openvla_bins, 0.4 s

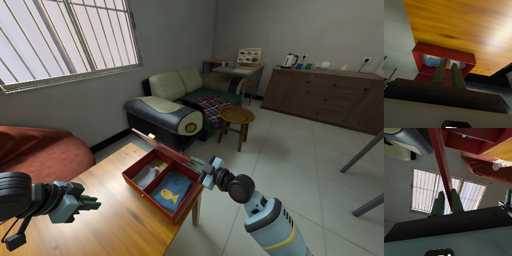R 0 142 535, -77 -24 60, -52 78 -35, 17. L -324 249 423, 24 54 80, -82 -33 47, 17. Base. Head 5 35. Camera 1248, 0 -82 -57

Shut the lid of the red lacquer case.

123 136 125 136 134 122 40 128 128 128 128 128 128 39 128 128 128 128 128
